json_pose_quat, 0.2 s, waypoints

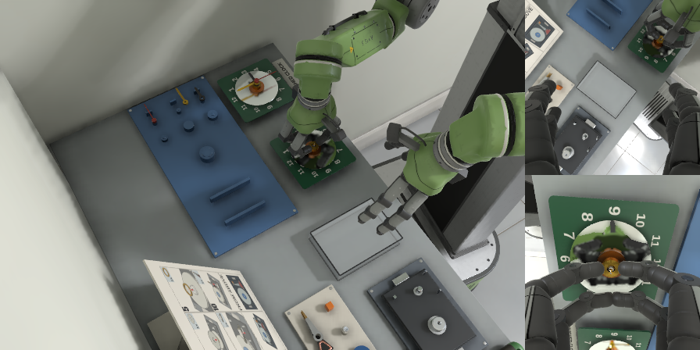R 372 -57 37, 0 0 -100, 97 24 0, 14, tips 18 -16 131, 18 14 131, -18 6 127, -18 -7 127. L 346 164 212, 31 -29 -91, -71 -70 -2, 126, tips 18 74 147, 18 -74 147, -18 -74 147, -18 74 147. Base. Camera 718 499 1054, -20 -45 -87, -92 39 1
{"right": {"position": [0.372, -0.057, 0.037], "rotation": [0.001, -0.615, -0.788, -0.001], "gripper": 0.014, "thumb": [0.018, -0.016, 0.131], "index": [0.018, 0.014, 0.131], "middle": [-0.018, 0.006, 0.127], "ring": [-0.018, -0.007, 0.127]}, "left": {"position": [0.346, 0.164, 0.212], "rotation": [0.074, 0.901, -0.377, 0.201], "gripper": 0.126, "thumb": [0.018, 0.074, 0.147], "index": [0.018, -0.074, 0.147], "middle": [-0.018, -0.074, 0.147], "ring": [-0.018, 0.074, 0.147]}, "base": [0.000, 0.000, 0.000]}

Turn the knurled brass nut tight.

{"right": {"position": [0.365, -0.058, 0.036], "rotation": [0.001, -0.763, -0.647, -0.001], "gripper": 0.000, "thumb": [0.018, -0.009, 0.128], "index": [0.018, 0.004, 0.126], "middle": [-0.018, 0.003, 0.126], "ring": [-0.018, -0.004, 0.126]}}
